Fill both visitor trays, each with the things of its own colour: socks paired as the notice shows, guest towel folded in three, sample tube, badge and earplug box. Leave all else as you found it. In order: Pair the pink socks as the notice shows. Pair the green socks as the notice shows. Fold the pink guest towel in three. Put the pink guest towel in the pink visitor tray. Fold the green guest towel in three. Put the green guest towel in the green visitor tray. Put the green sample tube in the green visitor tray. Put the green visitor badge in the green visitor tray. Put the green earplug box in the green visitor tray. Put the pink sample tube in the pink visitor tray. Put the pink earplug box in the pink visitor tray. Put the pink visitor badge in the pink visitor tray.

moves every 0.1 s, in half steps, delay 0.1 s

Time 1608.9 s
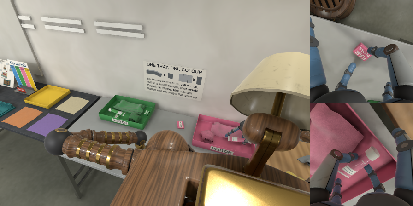C536 R663759481497600500465499407032t500474678i615500677m500526678r379500676e700667384 L476761425500600500423500436056t500538679i646500657m500462679r358500661e399641375

R500524497 L500510497e500506507
R501518496 L501508496e500506507
R502512497 L501504496
hold
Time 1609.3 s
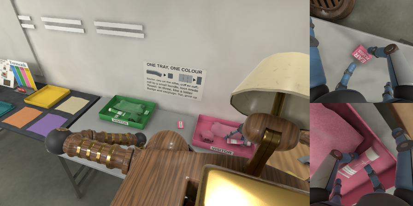C536 R663765481497600500464499407032t500474678i615500677m500526678r379500676e699670384 L475764425500600500423500436056t500538679i646500657m500462679r358500661e399641376

R500500497m501488495 L501500498
hold
hold
hold
